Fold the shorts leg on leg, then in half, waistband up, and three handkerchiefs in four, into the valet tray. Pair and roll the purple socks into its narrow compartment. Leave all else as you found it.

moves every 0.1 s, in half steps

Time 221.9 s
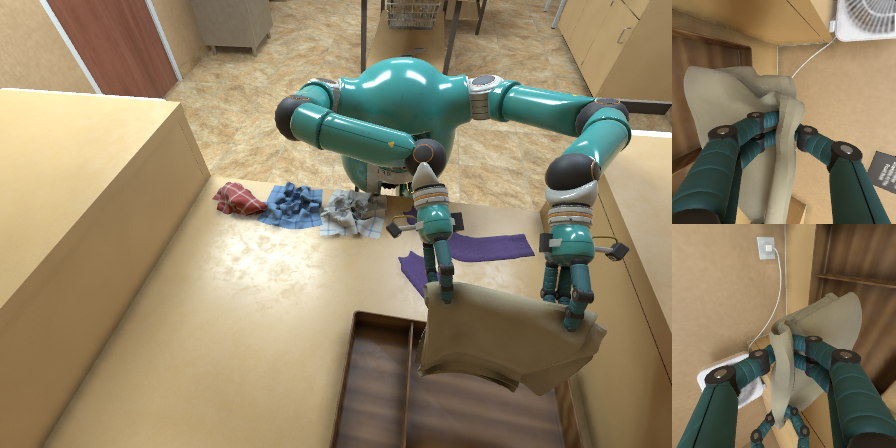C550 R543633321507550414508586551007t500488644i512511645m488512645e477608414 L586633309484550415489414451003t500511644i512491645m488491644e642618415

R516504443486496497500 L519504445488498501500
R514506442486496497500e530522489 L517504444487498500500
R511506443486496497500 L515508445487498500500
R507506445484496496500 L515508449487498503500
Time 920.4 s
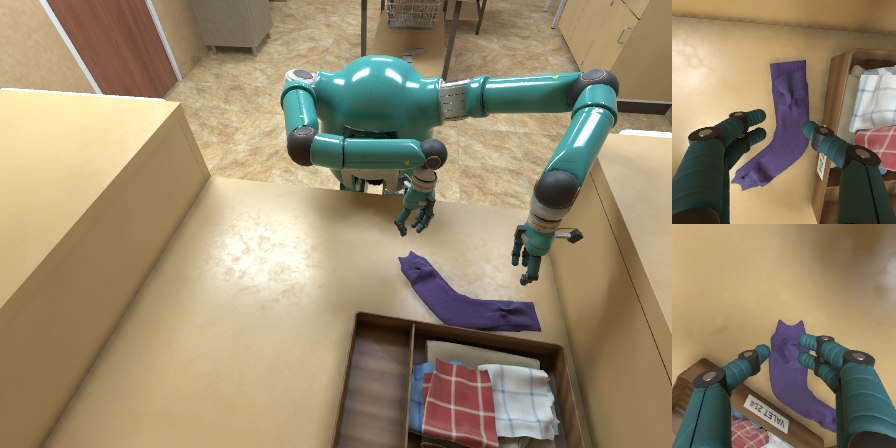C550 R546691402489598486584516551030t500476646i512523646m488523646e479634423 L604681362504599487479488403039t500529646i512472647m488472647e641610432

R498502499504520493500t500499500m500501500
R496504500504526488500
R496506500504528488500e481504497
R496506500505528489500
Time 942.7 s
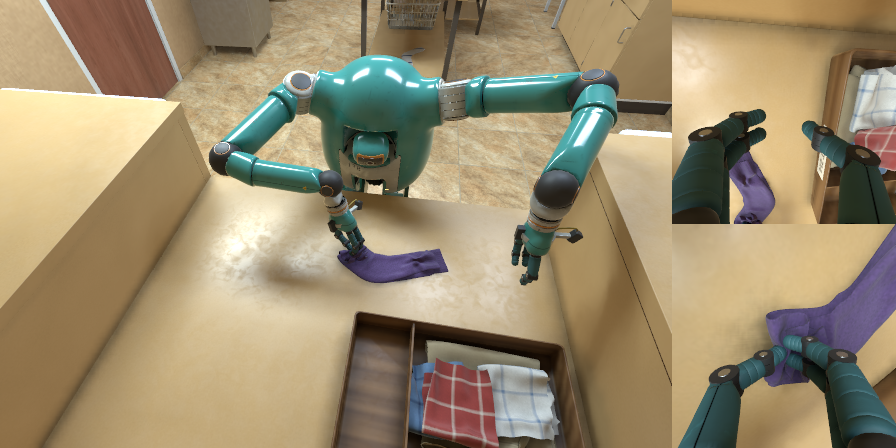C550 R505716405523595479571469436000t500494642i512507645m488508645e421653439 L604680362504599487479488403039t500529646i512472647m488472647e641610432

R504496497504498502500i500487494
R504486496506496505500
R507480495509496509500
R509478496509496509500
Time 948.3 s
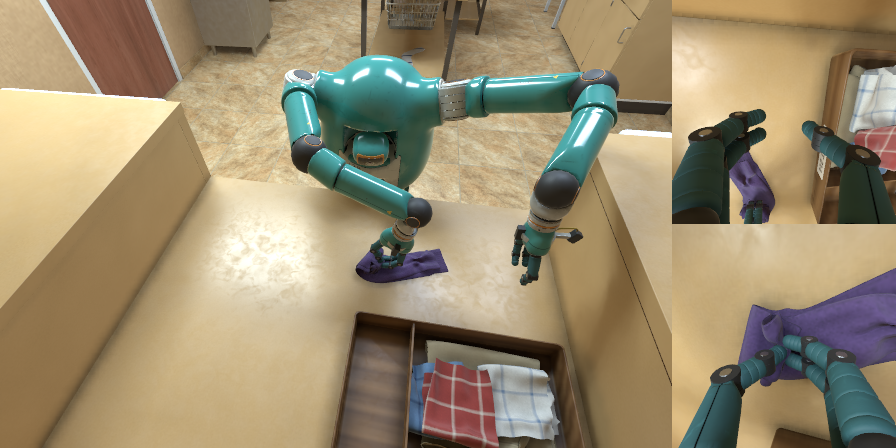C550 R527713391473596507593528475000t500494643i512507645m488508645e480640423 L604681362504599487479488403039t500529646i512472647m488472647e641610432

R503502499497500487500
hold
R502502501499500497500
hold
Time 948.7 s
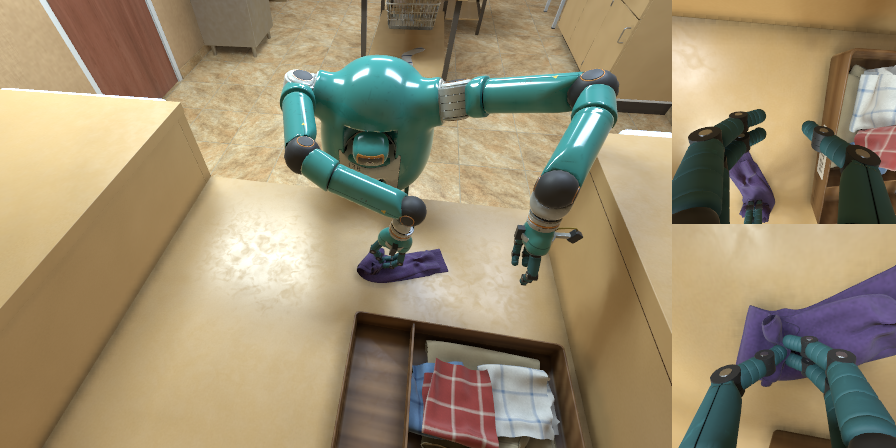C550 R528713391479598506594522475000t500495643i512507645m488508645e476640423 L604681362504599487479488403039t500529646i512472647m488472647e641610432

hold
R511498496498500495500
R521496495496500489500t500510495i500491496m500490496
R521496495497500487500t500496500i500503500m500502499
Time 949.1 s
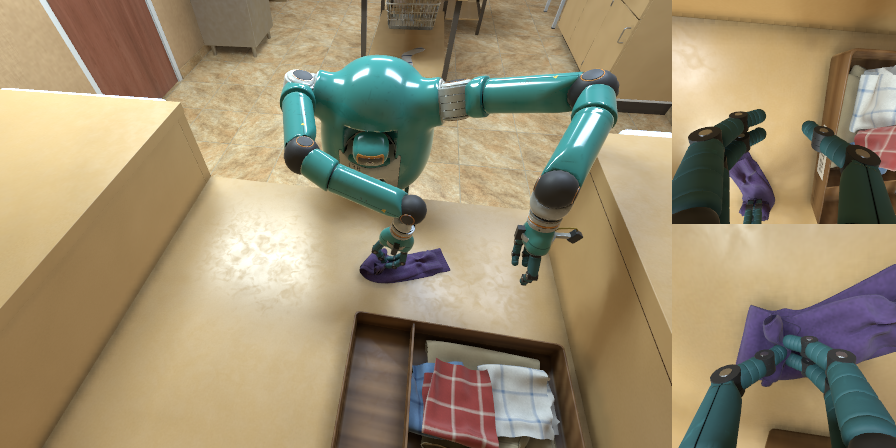C550 R530713391483598505595518475000t500494643i512507645m488508645e476640423 L604681362504599487479488403039t500529646i512472647m488472647e641610432

R513496497496500487500t500491503i500507502m500506501
R508496497496500487500t500482503i500516502m500515501
R508496497497500485500t500488503i500509502m500508502
R511496496497500483500t500486501i500512500m500511501e476496499
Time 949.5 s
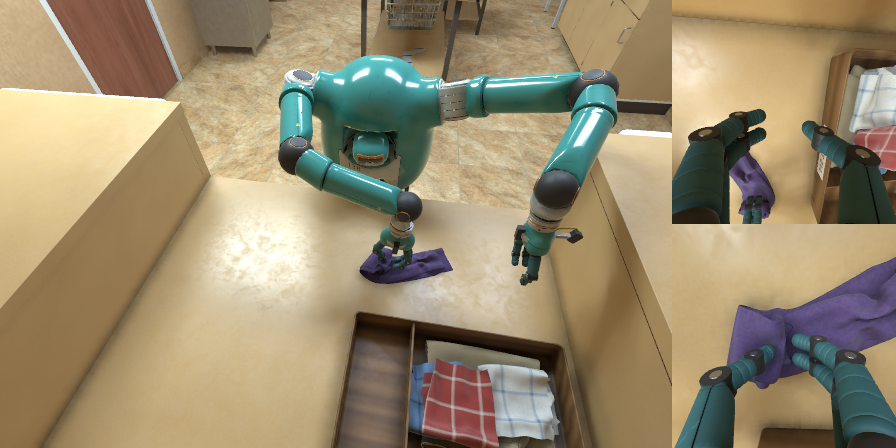C550 R533712390491600502596509474017t500482645i512517647m488517646e472640422 L604680362504599487479488403039t500529646i512472647m488472647e641610432

R513494497496500482500t500496500i500503500m500503500
R515486497496500482500t500493500i500508500m500508500
R515478497496500482500t500498500i500503500m500504500
R513470496493500478500t500493500i500508500m500508500
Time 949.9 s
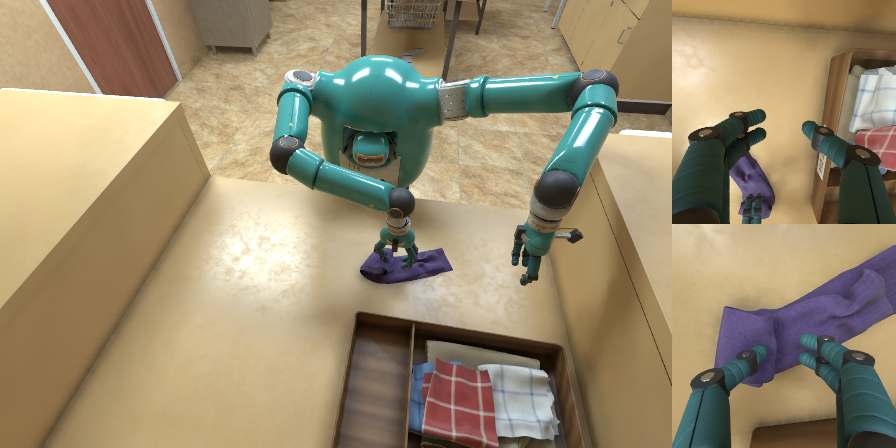C550 R536709389506600499596494474035t500473646i512525647m488525647e467639422 L604680362504599487479488403039t500529646i512472647m488472647e641610432

R505464498493500474500t500498500i500503500m500503500
R490460502492504471500t500493500i500508500m500507500
R473460504491508469500t500497500i500503500m500503500
R455466509491510469500t500493500i500507500m500508500
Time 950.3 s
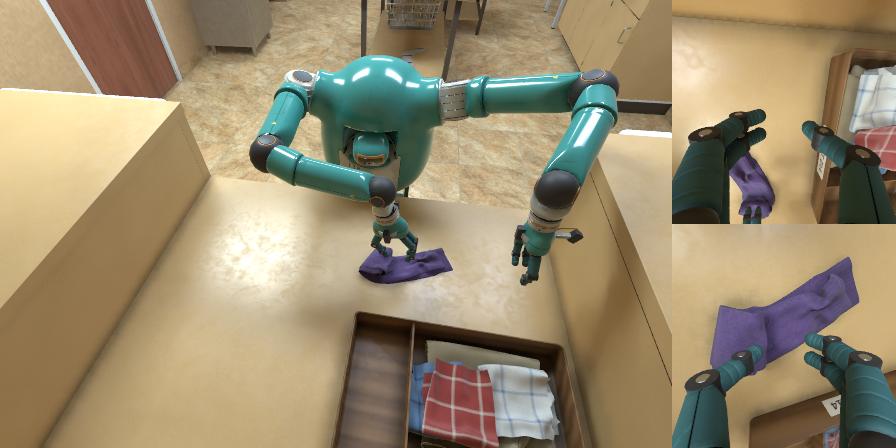C550 R535701389526596492592473473047t500467646i512532647m488531647e452639424 L604681362504599487479488403039t500529646i512472647m488472647e641610432

R444474512491510469500t500497500i500503500m500503500
R434484511491510469500t500495500i500506500m500506500e385514545
R432492510490512470500
R456496507494508481500
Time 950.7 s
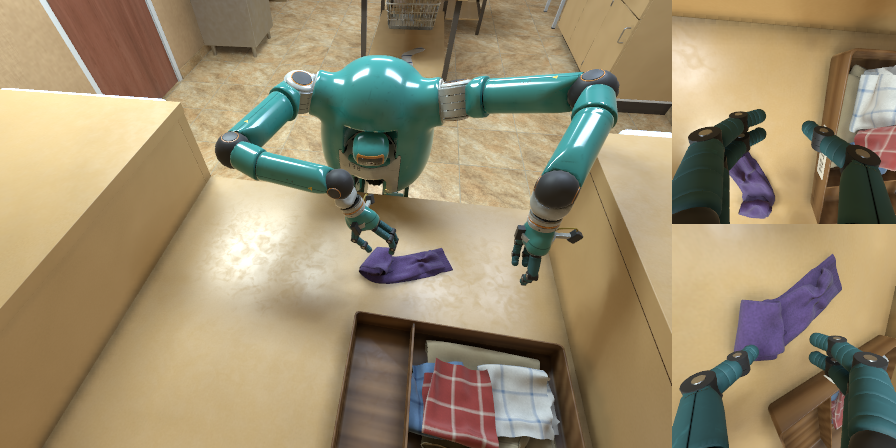C550 R522696391546587482581450468057t500462646i512537647m488537647e428642433 L604681362504599487479488403039t500529646i512472647m488472647e641610432

R485500503
hold
hold
hold
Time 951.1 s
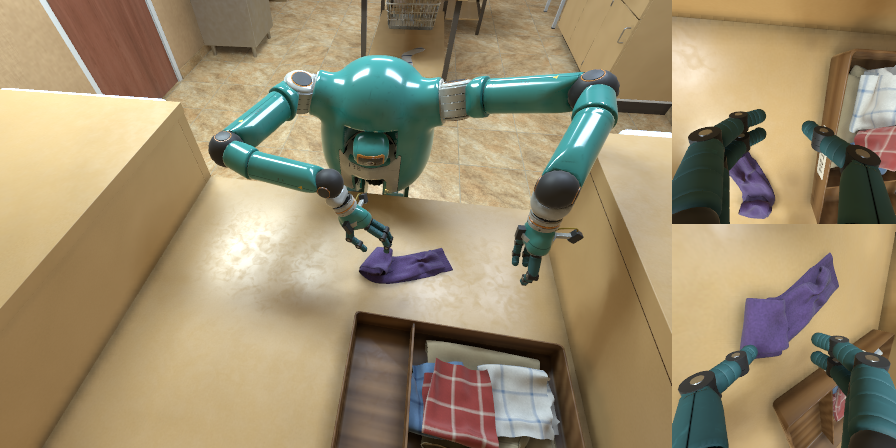C550 R521696392548585481579448468059t500461646i512538647m488538647e425643435 L604681362504599487479488403039t500529646i512472647m488472647e641610432

hold
R498510504500502500500t500501500i500499500m500499500
R495518509498506499500
R492524512499508497500t500505499i500496499m500496499
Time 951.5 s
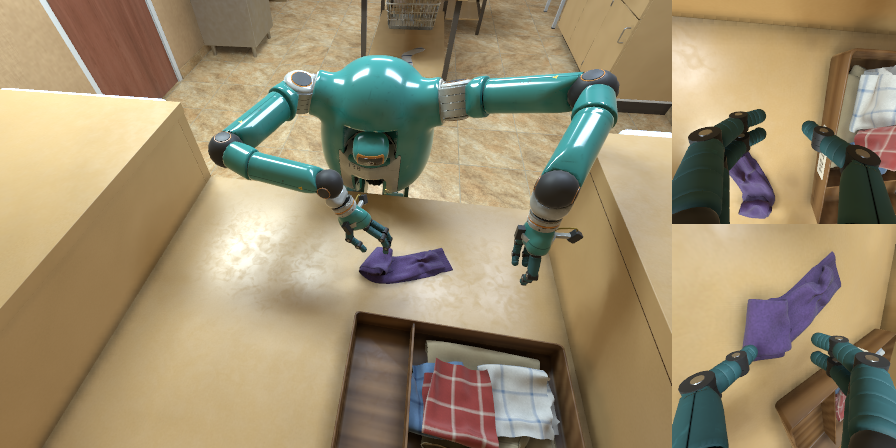C550 R520698392548585480578448467058t500462646i512538647m488538647e424644435 L604681362504599487479488403039t500529646i512472647m488472647e641610432

R492524512499508497500t500503500i500496500m500496500
R495526511499508497500t500505499i500496499m500496499
R496526507499508497500t500510498i500492499m500492499
R497528505499508497500t500502500i500498500m500498500
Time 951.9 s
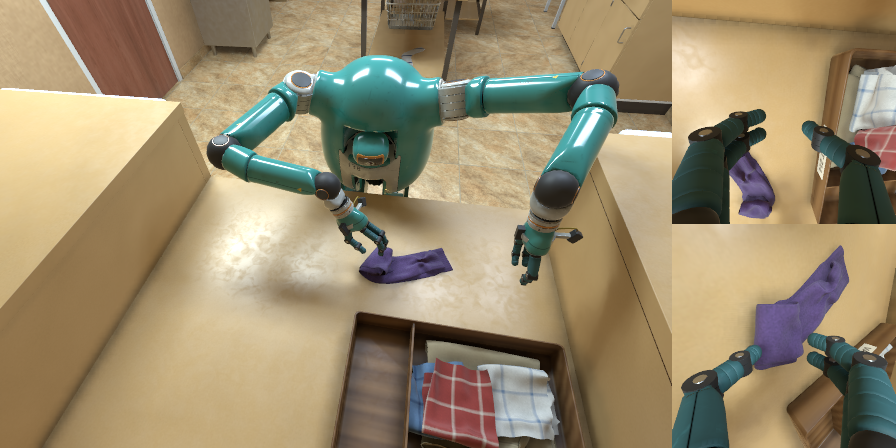C550 R519704395549584476575446463047t500468645i512532646m488532646e422647437 L604681362504599487479488403039t500529646i512472647m488472647e641610432

R499528502t500505500i500496500m500496500
R500528500500502500500t500496501i500501501m500501501
R501526498t500498500
R503524499
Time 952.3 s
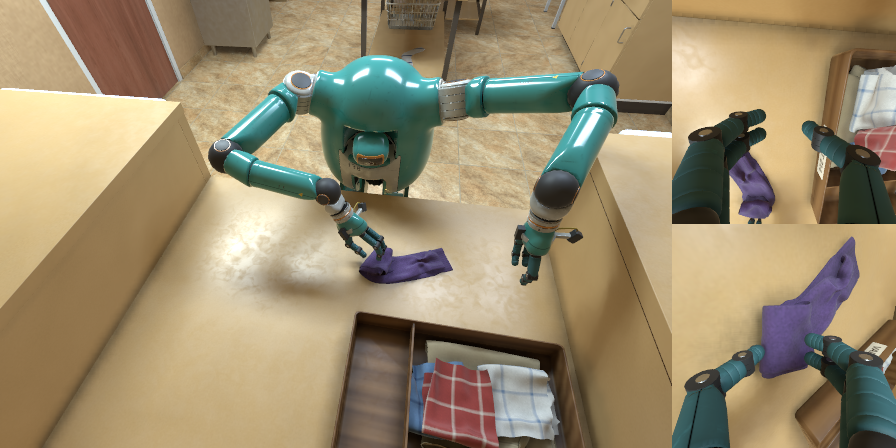C550 R519709395549584475574445461045t500469645i512531647m488531647e422651437 L604680362504599487479488403039t500529646i512472647m488472647e641610432

R503522499t500499500
R503512499
hold
R500500500
hold
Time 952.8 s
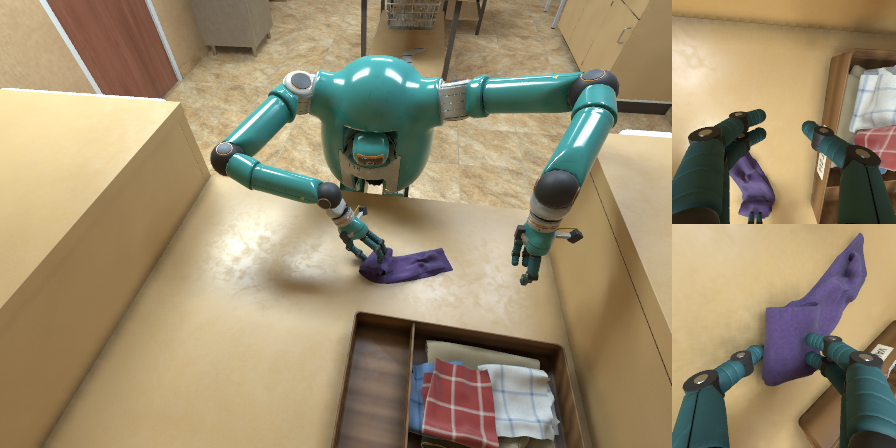C550 R519712395549584475574445461046t500468645i512531647m488531647e422653437 L604680362504599487479488403039t500529646i512472647m488472647e641610432

Ri500499500m500499500
R501504498499500497500t500504499i500496499m500496499
R504506497496500494500t500503501i500496500m500496500
R504504497496500494500t500504499i500496499m500497499
R503502499496500494500t500512497i500490498m500490498
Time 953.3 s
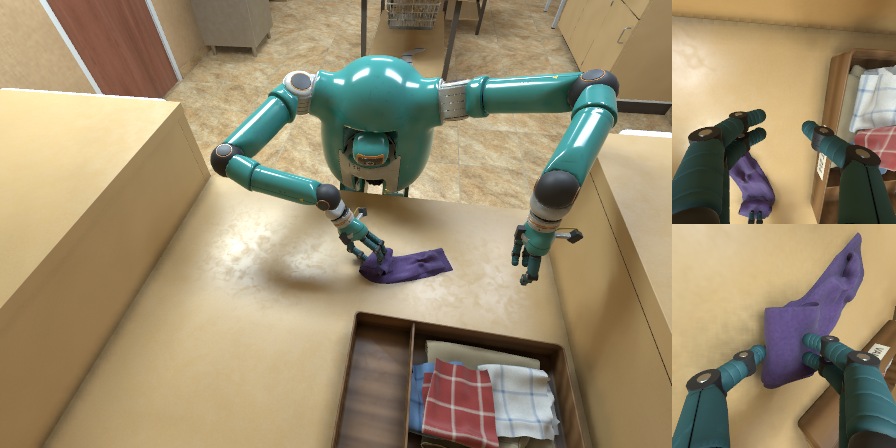C550 R520713394551582474573443462040t500471645i512528646m488528646e422654438 L604681362504599487479488403039t500529646i512472647m488472647e641610432

R504502497496500494500t500521493i500483495m500483495
R504502497496502494500t500521493i500483495m500483495
R504502497496502494500t500515495i500486496m500486496
R505502498496500494500t500506499i500493499m500493499
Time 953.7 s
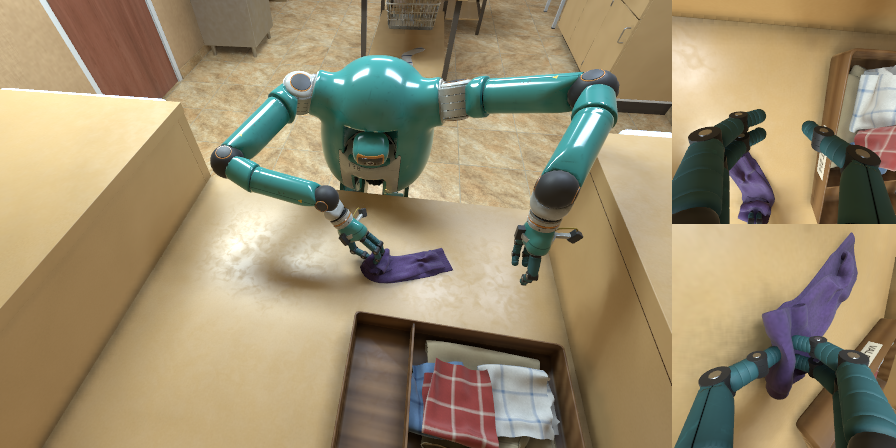C550 R521713394555579471569438463007t500489640i512514643m488513643e420657439 L604681362504599487479488403039t500529646i512472647m488472647e641610432

R505502498496500494500t500502501i500496501m500497501
R504502497496500494500t500501502i500497501m500498501
R504502497496500494500t500500501i500498500
R504502497496500494500t500502500i500497499m500497500
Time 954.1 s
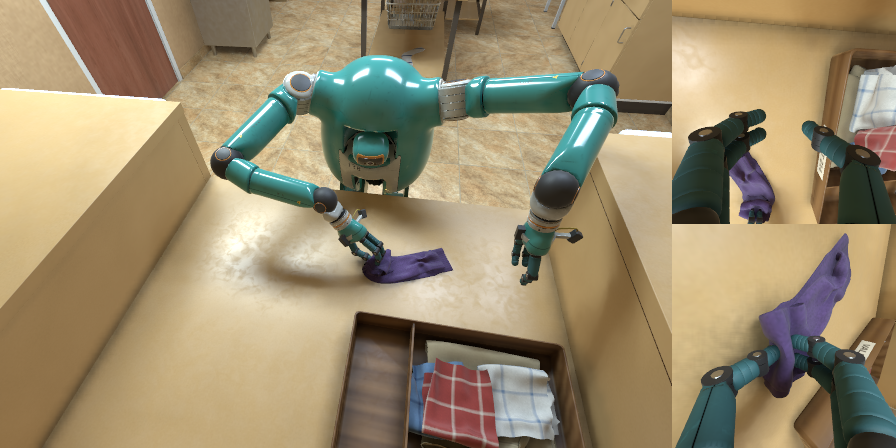C550 R522714393558575469566434465009t500487643i512514645m488514645e420659440 L604680362504599487479488403039t500529646i512472647m488472647e641610432

R505504498496500494500t500501500i500497500
R505504498496500494500t500503499i500496499
R503504499496500494500t500508498i500492498m500492498
R497504501498500495500t500508497i500492497
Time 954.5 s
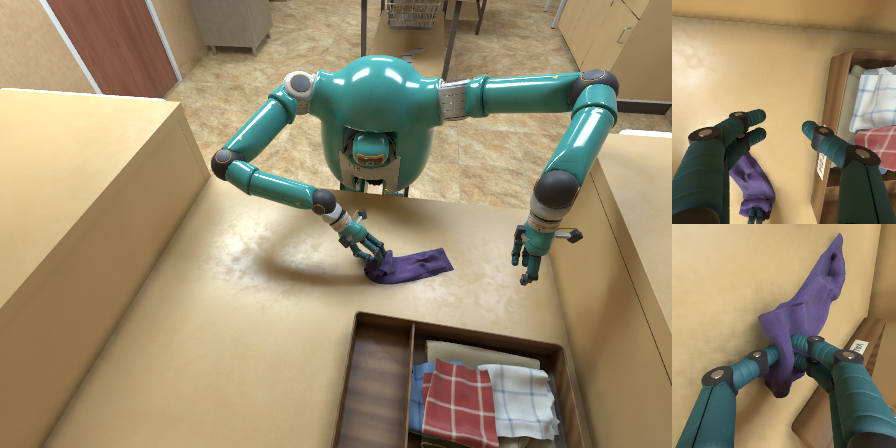C550 R522714393562572467563430466007t500488643i512513645m488513645e419661442 L604681362504599487479488403039t500529646i512472647m488472647e641610432

Rt500507498
Rt500505498i500494498m500494498
Rt500503500i500495499m500496499
Rt500509497i500491497m500491497
Rt500516492i500485494m500486494
R500502500498500499500t500518491i500483493m500484493
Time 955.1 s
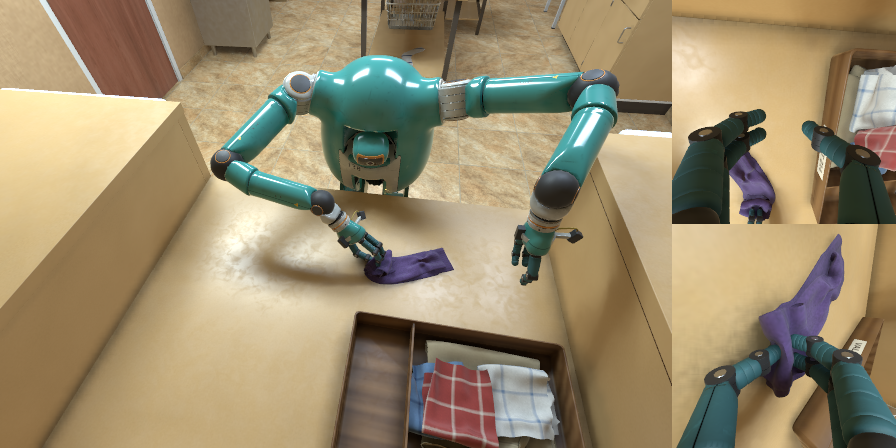C550 R522714393563571467562429466006t500489643i512512646m488512646e418662442 L604681362504599487479488403039t500529646i512472647m488472647e641610432

Rm500484493
hold
hold
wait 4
R503494499505496507500e511474483
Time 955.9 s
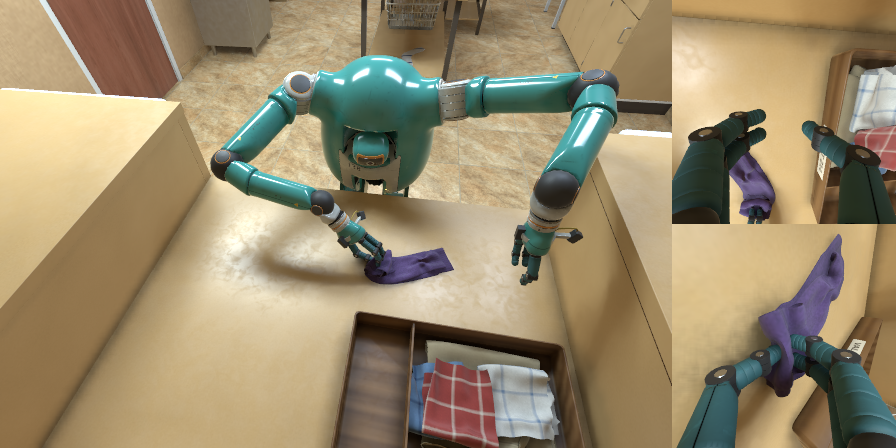C550 R522715393563570467562429467005t500490643i512512646m488512646e418662443 L604680362504599487479488403039t500529646i512472647m488472647e641610432

R507486499508494515500
R510482498508492520500
R510484498510492521500
R510486498510492521500m500484493
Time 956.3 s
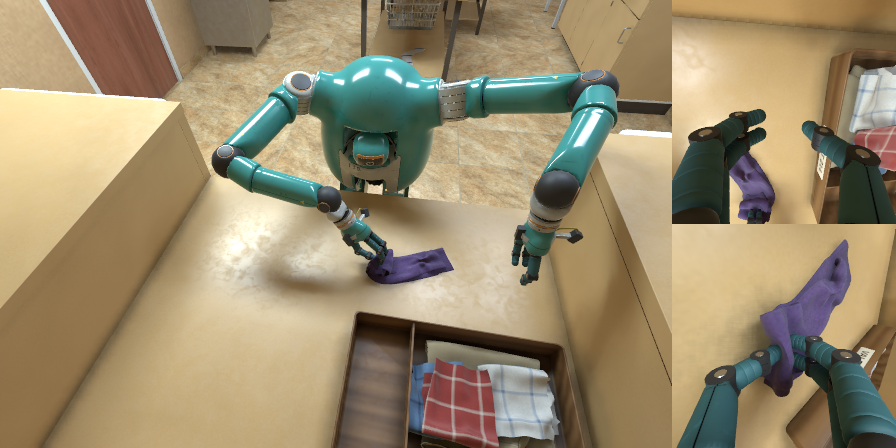C550 R523712393555580474572439466005t500490643i512512646m488512646e423654436 L604680362504599487479488403039t500529646i512472647m488472647e641610432

R512486499510492521500
R512486499509490522500t500518491
R512488499509490522500
R513490497508490524500m500484493
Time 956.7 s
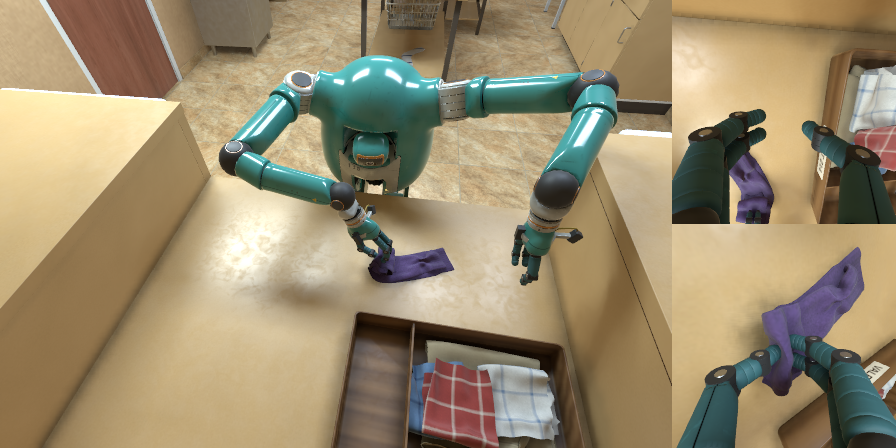C550 R526709393543589483583454468005t500489643i512511646m488511646e432647431 L604680362504599487479488403039t500529646i512472647m488472647e641610432

R513490497508490524500i500484493
R513490497508488524500
R513492497510488525500
R514492498509490527500
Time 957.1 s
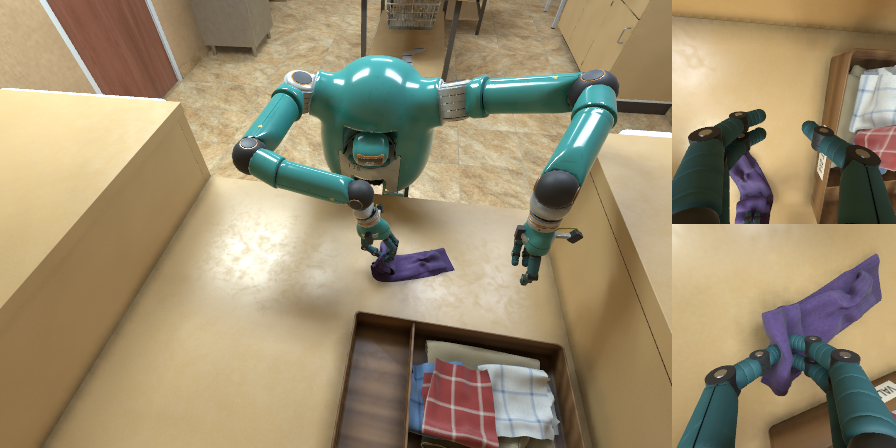C550 R528707392527596492592472473005t500489644i512511646m488511645e444642426 L604680362504599487479488403039t500529646i512472647m488472647e641610432

R516494499507490526500
R516494499505488525500
R516494499504486527500e568476490
R516496499503486526500e571476493
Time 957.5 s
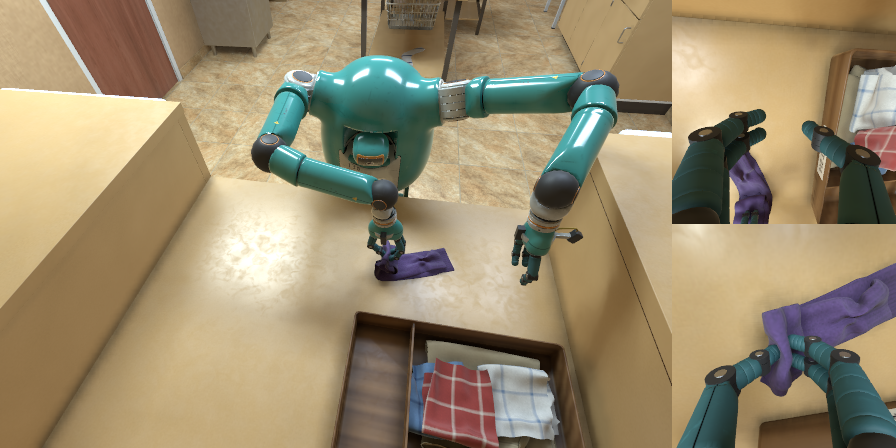C550 R531706392508600498598491480004t500489644i512510646m488510645e458637423 L604681362504599487479488403039t500529646i512472647m488472647e641610432

R519496498503486526500
R517496497503486526500
R518500500504486527500
R519498498503488526500
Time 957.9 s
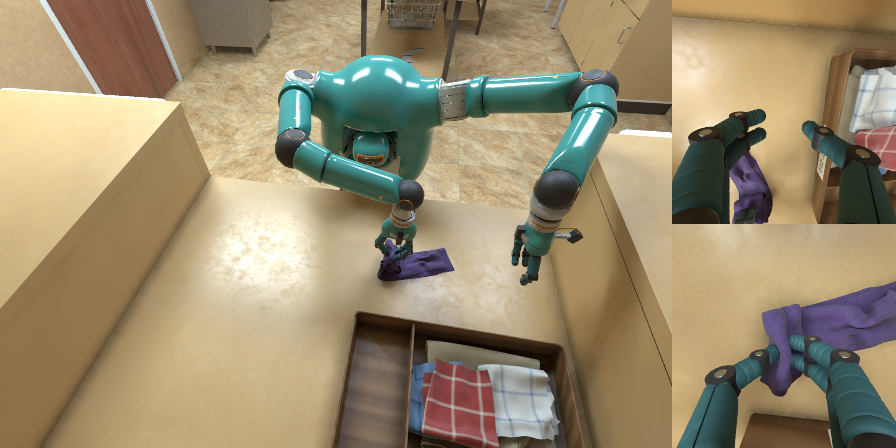C550 R534705392489599501599511491004t500488644i512510645m488510645e474635423 L604681362504599487479488403039t500529646i512472647m488472647e641610432

R521500499503488526500
R521500499502486523500
R522504500500484522500
R523504498498484521500
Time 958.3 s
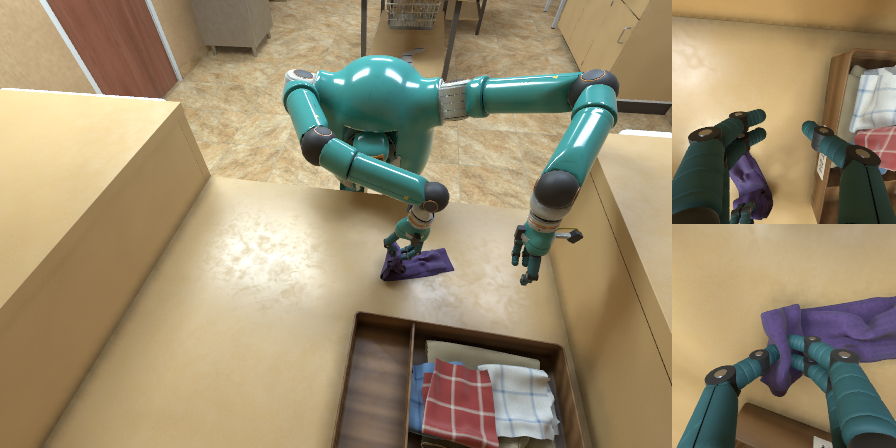C550 R538706392472596500596528501004t500488644i512510645m488510645e489635425 L604680362504599487479488403039t500529646i512472647m488472647e641610432

R523508498498484521500
R523508498498484521500
R522510500499486520500
R520510501498488513500
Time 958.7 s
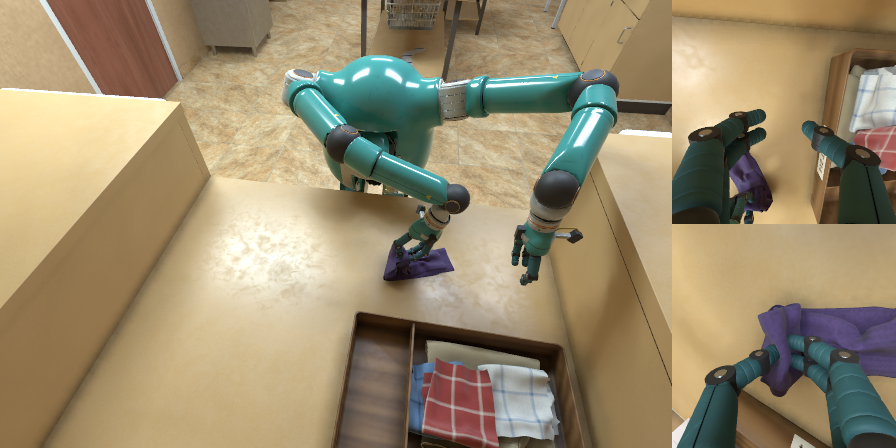C550 R542707391457590495590543511004t500488644i512510645m488509645e504639431 L604680362504599487479488403039t500529646i512472647m488472647e641610432

R518512500498488508500
R517514497498488504500t500520490
R516514499498490504500
R509508500499494502500
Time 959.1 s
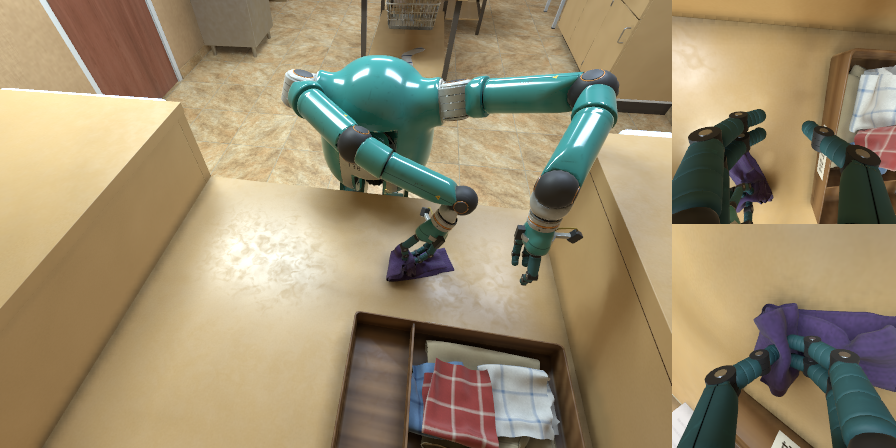C550 R546710391454588491587547517004t500488644i512510645m488509645e510642434 L604680362504599487479488403039t500529646i512472647m488472647e641610432

hold
hold
hold
hold
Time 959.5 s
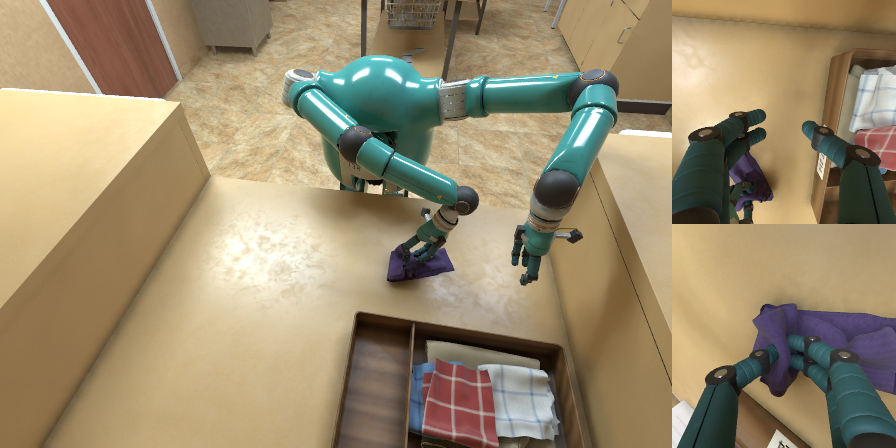C550 R546710391454588490586547518004t500488644i512510645m488509645e510642434 L604680362504599487479488403039t500529646i512472647m488472647e641610432

R504502500
R507504499501500498500
R510504503502502496500
R510502503500502496500
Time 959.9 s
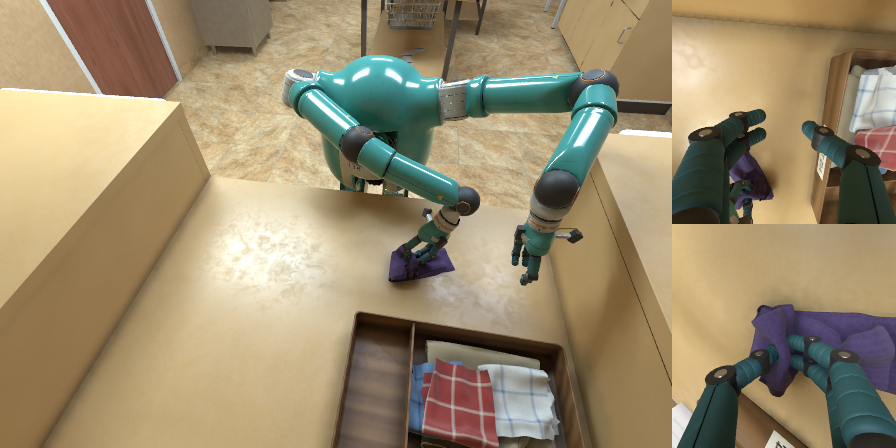C550 R548711392456589491587545518004t500488644i512510645m488509645e512643435 L604681362504599487479488403039t500529646i512472647m488472647e641610432

R510502503501500494500
R511504501501500494500
R511504501502502492500
R510504503503500490500
